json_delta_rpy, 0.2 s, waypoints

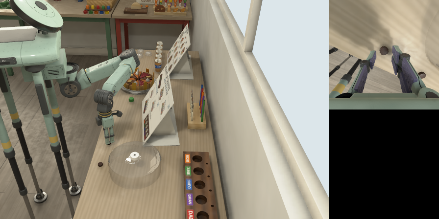R 395 -305 41, 0 0 -100, 26 -97 0, 38. Base. Camera 369 -1531 1045, 21 80 -57, 97 -24 2

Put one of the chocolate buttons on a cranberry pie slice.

{"arm": {"position": {"x": 0.1, "y": 0.2, "z": -19.2}, "rotation": {"roll": -0.1, "pitch": 0.0, "yaw": 0.0}}, "base": {"forward": 0.1, "left": -0.1, "turn_left": 0.0}}
